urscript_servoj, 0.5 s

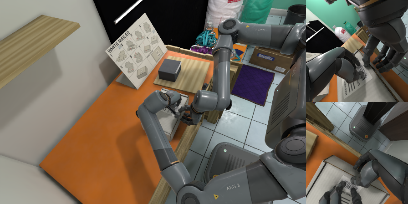R joints 80 30 -89 120 61 -83 -66, 447 59 922, 80 -6 -60, -60 5 -80, 24, tips 16 21 124, 25 61 124, 6 63 124, -14 60 121. L joints 42 49 -40 92 -85 72 120, 500 59 952, 6 -5 -100, 8 100 -5, 20, tips 23 -30 123, 25 -67 125, 6 -67 125, -14 -68 121. Torso joints 666. Camera 290 452 1641, 38 -44 -81, -86 -48 -14
servoj([1.4049, 0.5167, -1.5613, 2.0880, 1.0632, -1.4467, -1.1461]) # right
rq_move(190) # right
set_thumb([0.016, 0.021, 0.124]) # right
set_index([0.025, 0.061, 0.124]) # right
set_middle([0.006, 0.063, 0.124]) # right
set_ring([-0.014, 0.060, 0.121]) # right
servoj([0.7247, 0.8495, -0.6911, 1.6093, -1.4858, 1.2521, 2.0930]) # left
rq_move(201) # left
set_thumb([0.023, -0.030, 0.123]) # left
set_index([0.025, -0.067, 0.125]) # left
set_middle([0.006, -0.067, 0.125]) # left
set_ring([-0.014, -0.068, 0.121]) # left
set_torso([0.666])

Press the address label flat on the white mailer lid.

servoj([1.3967, 0.5146, -1.5636, 2.0564, 1.0801, -1.4311, -1.1725]) # right
rq_move(231) # right
set_thumb([0.018, 0.032, 0.122]) # right
set_middle([0.006, 0.064, 0.124]) # right
set_ring([-0.013, 0.059, 0.121]) # right
servoj([0.6996, 0.8661, -0.6897, 1.6450, -1.4893, 1.2415, 2.1016]) # left
rq_move(178) # left
set_thumb([0.012, -0.022, 0.124]) # left
set_index([0.026, -0.067, 0.125]) # left
set_ring([-0.015, -0.068, 0.121]) # left
set_torso([0.665])
